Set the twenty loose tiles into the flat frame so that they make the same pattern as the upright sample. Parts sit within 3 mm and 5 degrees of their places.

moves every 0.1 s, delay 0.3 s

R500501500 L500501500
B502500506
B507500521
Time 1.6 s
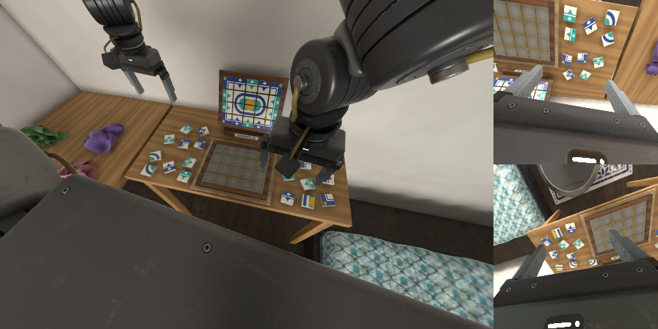C559 R524584291500600500406500533110e584500286 L430585362500600500406500534110e395495313

B513500540
L498502501 B517501554
R498502502 L497503501 B519501558
B518501554
B513500538
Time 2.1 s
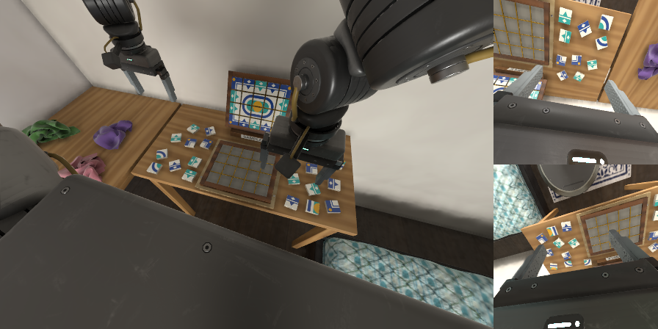C559 R524584291500600500406500533110e584500286 L430585362500600500406500534110e394495314

B506500520
L503499498
hold
hold
L500502501
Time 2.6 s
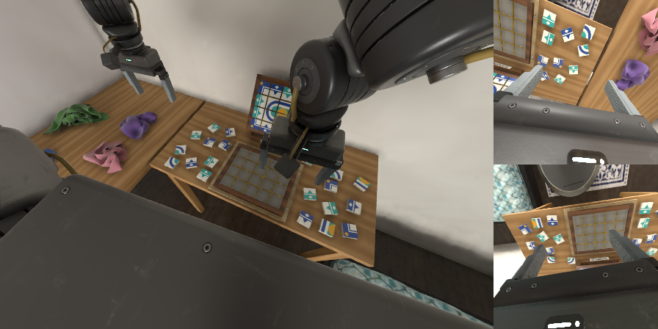C559 R524584291500600500406500533110e584500286 L430586361500600500406500534110e395496313

hold
R500501500
hold
hold
hold
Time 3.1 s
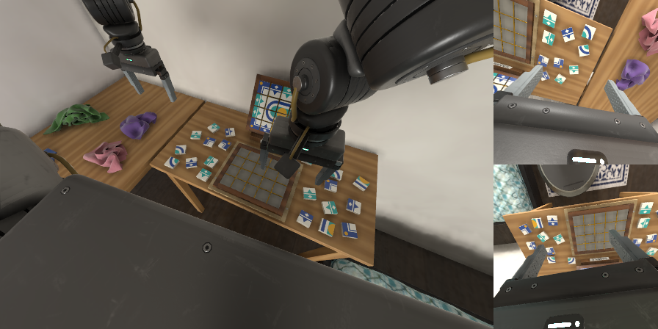C559 R524584291500600500406500533110e584500286 L430586361500600500406500534110e395495313

hold
hold
L499501500
L496500499
L492499499501499500500
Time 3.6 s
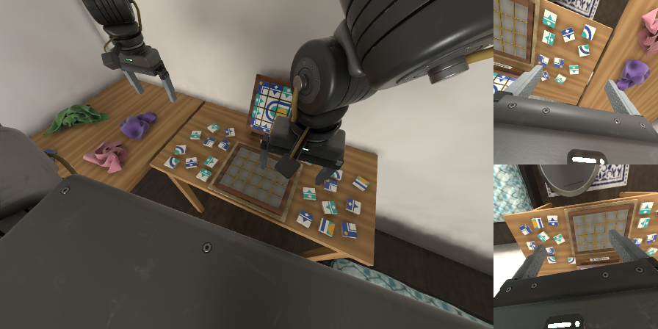C559 R524584291500600500406500533110e584500286 L430585362500600500406500534110e395495313

L486498500502499500500
L481497500502499500500
L476497499503499500500e488495483
L472497498503499500500e485495480
L467497496503499500500e482497478
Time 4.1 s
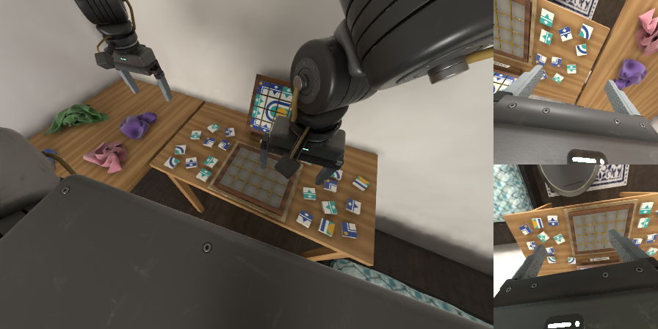C559 R524584291500600500406500533110e584500286 L425584362500600502405499533110e391496311

L464498494503499500500e479500476
L461500492503499500500e477502474
L460503490503499499500e475505472
L459506488503499499500e474507471
L461510486503500498500e474511471
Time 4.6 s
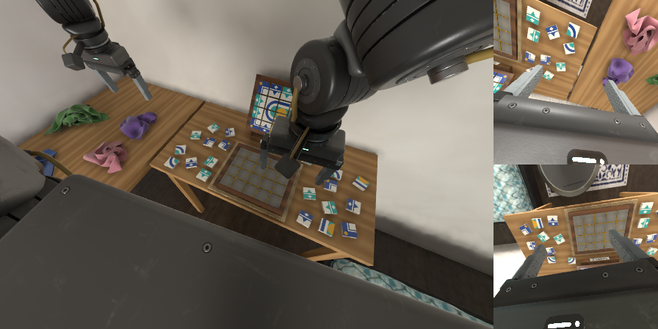C559 R524584291500600500406500533110e584500286 L409583360501600507405498531110e381497301

L462514483502501498500
L465519481501501497500
L469524480501503497500
L473529480501504497500
L480532480500506496500e478528479
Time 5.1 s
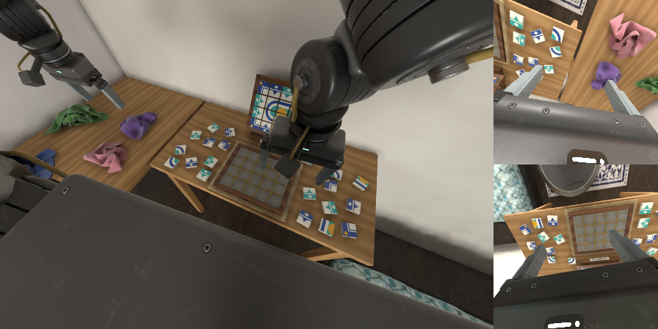C559 R524584291500600500406500533110e584500286 L390588352505599511405501531110e366505287

L487536481499508495500e479533484
L494539482499510495500e480537487
L501541484500511495500e484536491
L508542486500513495500e487537496
L514542489500515495500e490538501
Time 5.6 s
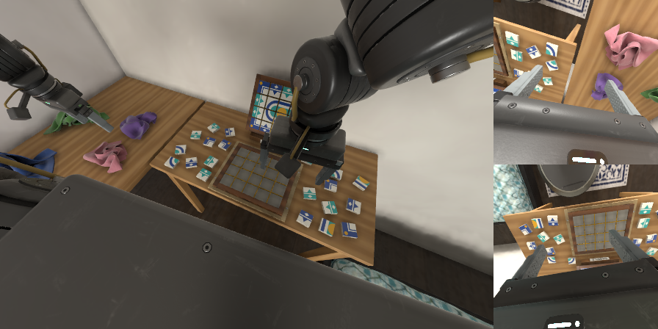C559 R524584291500600500406500533110e584500286 L380604343515598510410509543110e354522278

L520540492500518496500e493539507
L525538494500519496500e496538511
L530535496500521496500e499535516
L531531498501522497500e503531520
L532527501502524498500e504527523
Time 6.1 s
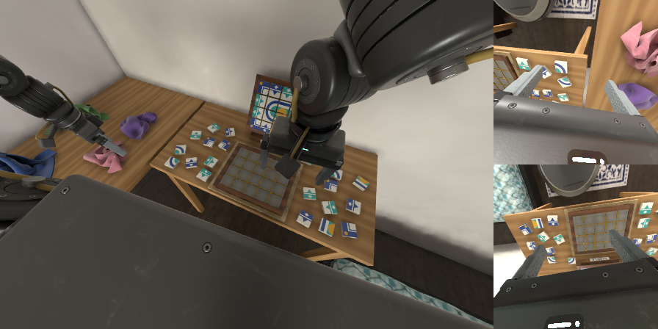C559 R524584291500600500406500533110e584500286 L388624338525597504426516565110e349542279

L531523503503524499500e507522525
L530519503503524500500e509517525
L528515504504524501500e510514526
L525512506504524502500e511511526
Re500495497 L522508507505524503500e513504526
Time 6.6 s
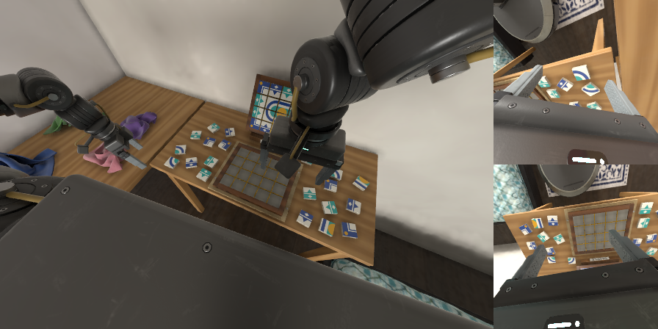C559 R524584291500600500406500533110e584500286 L403636338528596496458516590110e352555291

Re501495496 L519505508505523504500e513498526
L516502509505523505500e513495526
L513500510505523506500e514491525
L508499509504520506500e512490520
Re501496496 L505497509505518506500e512487518
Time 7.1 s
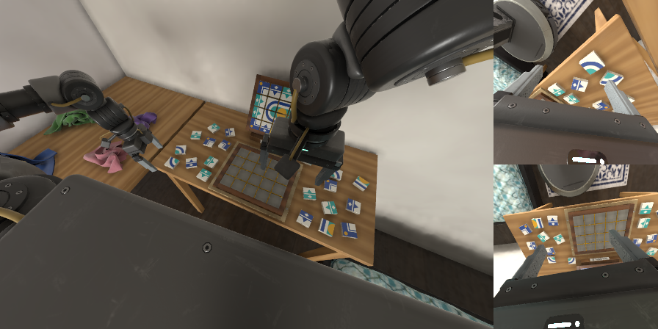C559 R524584291500600500406500533110e584500286 L414640342521598494496507600110e359558304

L502496509504517507500e510487516
L501495509504515506500e510487513
L499495508503513506500e508487511
L498496507503511505500e507486508
L498496506503509505500e507488507
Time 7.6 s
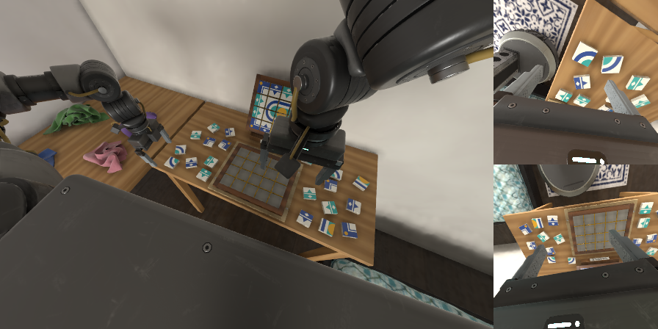C559 R524584291500600500406500533110e584500286 L416637346509600496527501596110e365553313

L498497506502507504500e506490506
L498497504501505503500e503492503
L499498503501504502500e502492502
L499500501
hold
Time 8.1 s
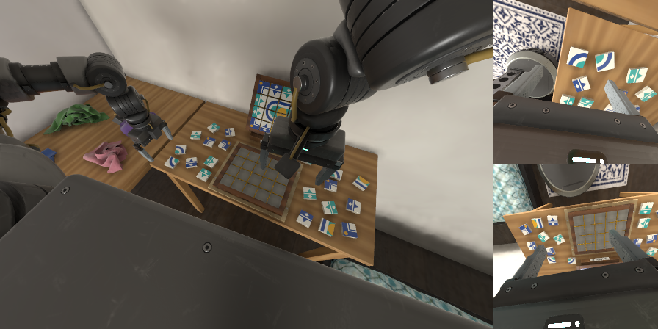C559 R524584291500600500406500533110e584500286 L415636349501600499541500591110e368548317

L500501500
hold
hold
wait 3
L501502500
hold
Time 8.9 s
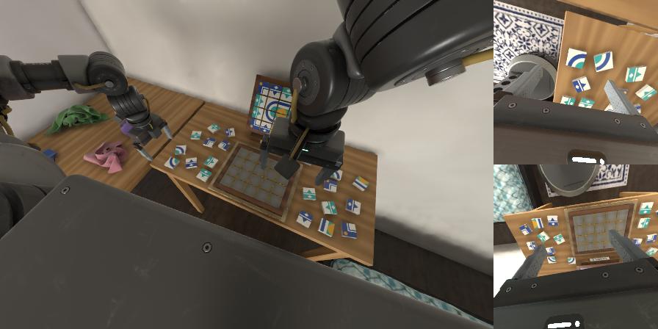C559 R524585291500600500406500533110e584500286 L415635349500600500543500590110e368548317

hold
R501502500500501500460 L500502500500500500460
R503507499500507500460 L500503500500500500460
R505513499500516500460 L500505500500500501460
R509522498500527500466 L500507500500500501461
R512528498500536500500 L500509500
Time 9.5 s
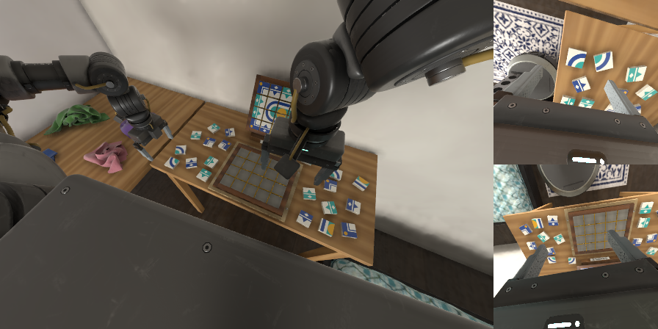C559 R524585291500600500407500536091e585501286 L415636349500600500543500590097e368548317

R514533498500543500500 L500511500
R515536498500547500500 L500511500
R516538497500549500500 L500512500
R516538497500549500500 L500512500
R516537497500548500500e510521506 L501512500
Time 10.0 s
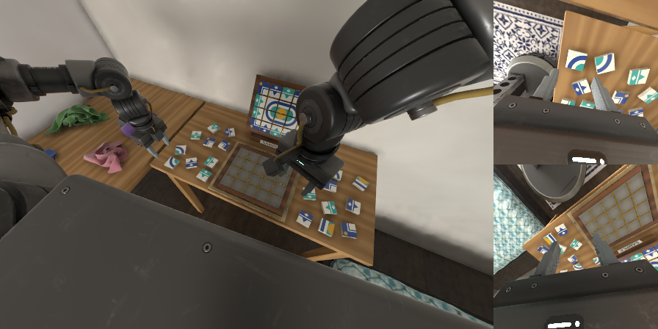C559 R530599290500600500446500584057e588511292 L415640349500600500543500590058e369550318

R516537497501549500500e510521505 L501512500
R516537497501549500500e511523505 L500512500
R516537497500549500500e510523504 L500511501
R516537498500549500500 L500511500
R516537498500549500500 L500512500500501500500
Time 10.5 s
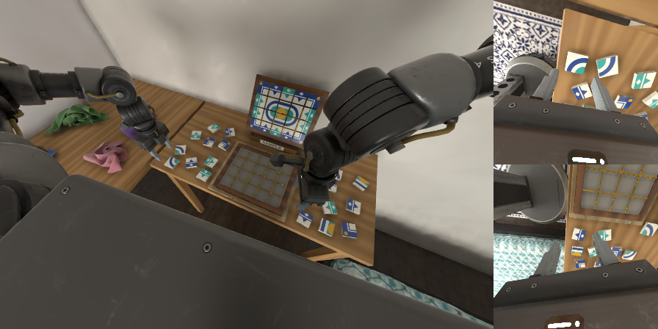C559 R538617289500600500526500596057e593525297 L415645349500600500543500590058e370551319

R515537497500548500500 L500512500
R515537497500548500500 L500511500
R516538497500549500500 L501508500
R516538497500549500500e513527497
R516538497500549500500e513524496 L500506500
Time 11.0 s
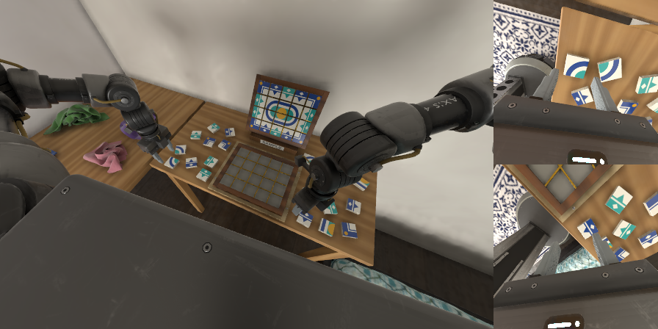C559 R545635287500600500589500545057e599541299 L415650349500600500544501590058e371553320

R515536498501548499500e512524496 L500509500
R513530498500542500500e514521494 L499512500e499503501
R511524498500533500500 L500512500501500500500e499507499
R507518499500521500500 L499512499
R503510499501512500500 L500507500
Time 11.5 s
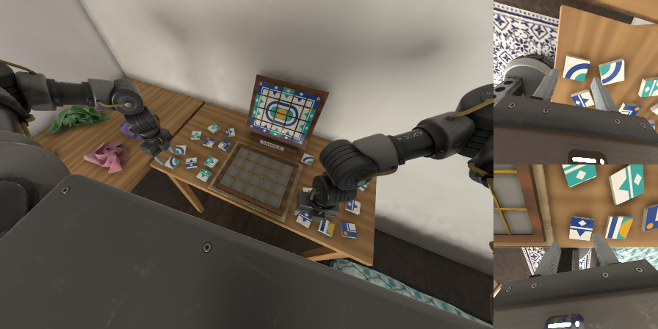C559 R553653286500600500594500466057e606558297 L415655350500600500544500590058e372555322

R501506499 L500506500
hold
R501501500500500500500
hold
R500501500
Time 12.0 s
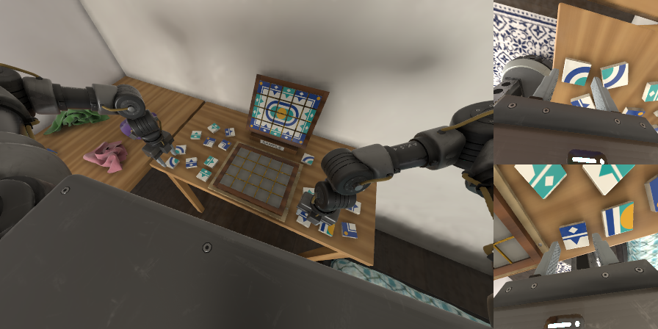C559 R555657286500600500585500447057e608562295 L415657350499600501543500590058e372557321

hold
hold
R499502500
hold
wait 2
L500507500
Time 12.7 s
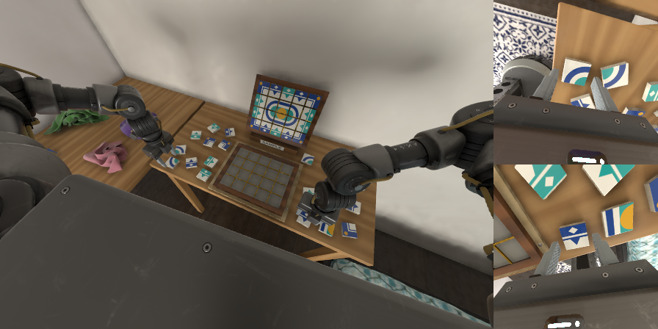C559 R555657286500600500585500447057e608562295 L415657350499600500543500590058e372557321

L501512500
L500514500
L501512500
L500509500
L500506500500500500483
hold
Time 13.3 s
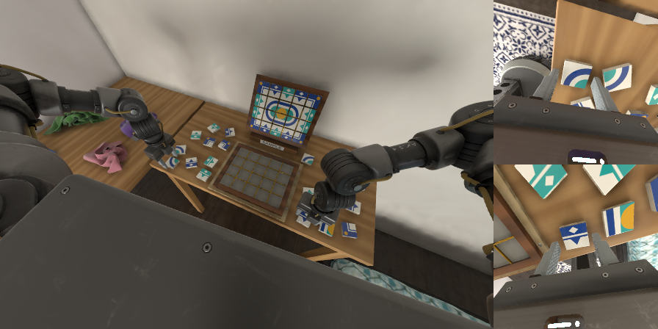C559 R555657286500600500585500447057e608562295 L415661349499600500543500590058e373559322

hold
hold
L501500500
L502494500
L505487499
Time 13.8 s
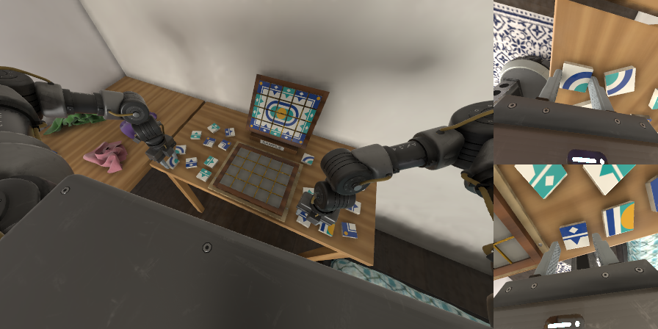C559 R555657286500600500585500447057e608562295 L415662349499600500543500590047e373559323

L516482497
L530480494
L547482491
R501502501e500495500 L558485488e536488531
Re500493501 L565490487499500500500e546489537
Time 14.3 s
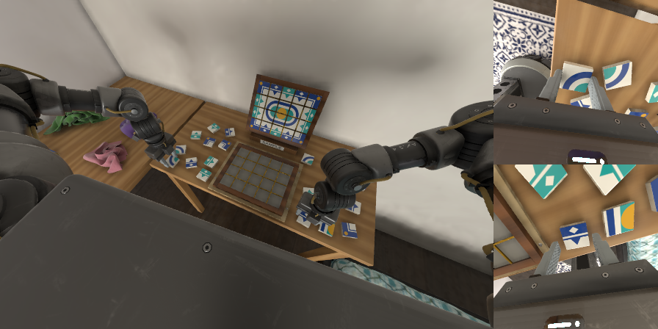C559 R555657286500600500585500447057e608562295 L419657349500600501543500590047e375557324

L566495486e554492536
L566499486e558496533
L564501486e561497529
L564501486
L566500487
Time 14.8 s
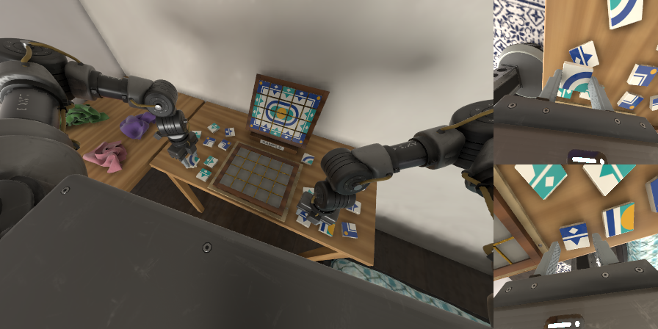C559 R555657286500600500585500447057e608562295 L448651342499600500543500590047e399555341

L565501487
L565502486
L554505488e557499505
L544509491e548499502
L528510494e530501500
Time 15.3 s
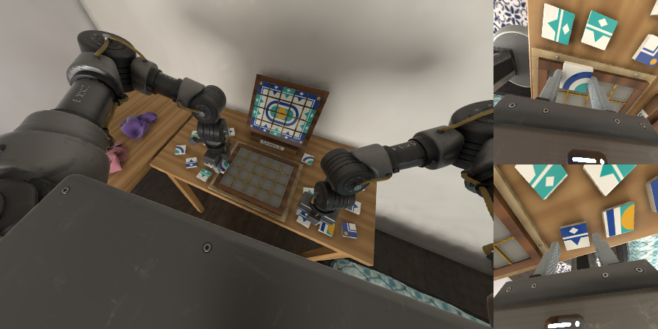C559 R555657286500600500585500447057e607562295 L480651335499600500543500590047e432557350

L516509496500499499500
L506505499
hold
hold
hold
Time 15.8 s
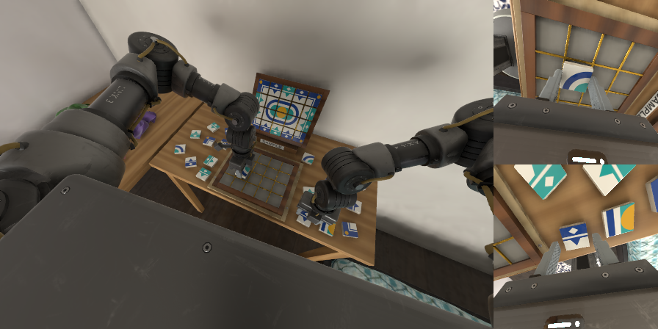C559 R554656286500600500585500447057e607560295 L497653332500600500542500591047e446558350

R500507500 L500505500500501501500
R500512500 L500510500
R500514500 L500512500
R500511501 L500509501
R500508501 L500506500
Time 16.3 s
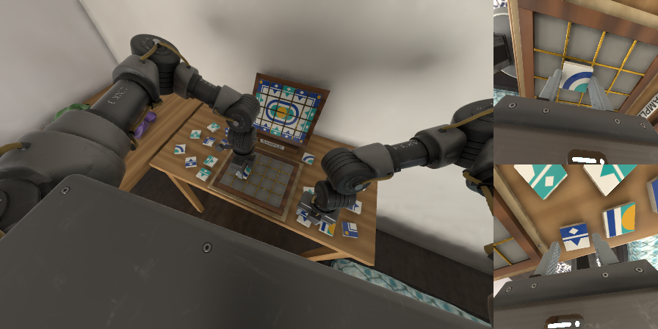C559 R555658286500600500585500447057e608562295 L497655332499600500543500590047e447560350

R500506500500500500483 L500505500500500500511
hold
hold
hold
R500500500 L500500500
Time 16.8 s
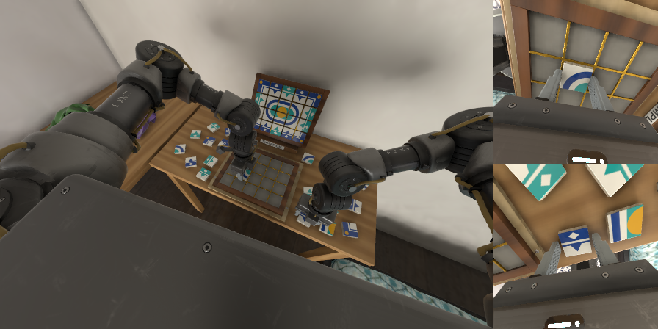C559 R555661286500600500585500447047e608565295 L497658332499600500543501590058e447562350

R500494501 L500494501
R498487504 L499487505500499500500
R494481514 L496481515500496499500
R490480525500499500500 L491481527500492500500
R485482539500497500500 L487487543500488500500
R481485549500497500500 L484495554500485500500
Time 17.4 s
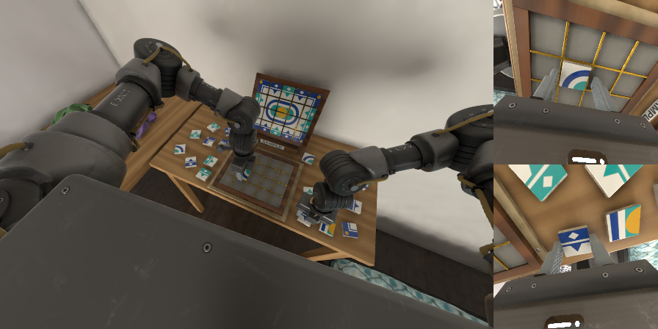C559 R554658287500600500585500447047e607561296 L497654333499600500542500591058e445558350

R479490555500497500500e475480511 L482500560500484500500e480492499
R479495555500497500500 L482501561500484500500e487491500
R479499555500497500500 L483501561501484500500
R479500554501497500500 L483502560501483500500
R479501554501497500500 L483506560501483500500
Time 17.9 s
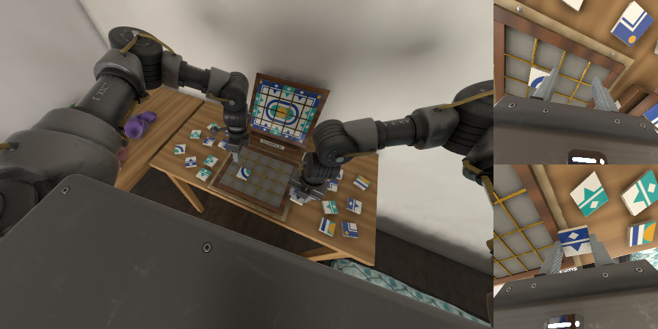C559 R546650308500600499587500450047e597553300 L490649357499600499521501598058e436555350

R480502553501497500500 L483510558501484500500
R482506547501497500500 L485512551501486500500
R486510537501497500500 L488512541501489500500
R492511523 L493511527501493500500
R496509513 L497509515501496500500
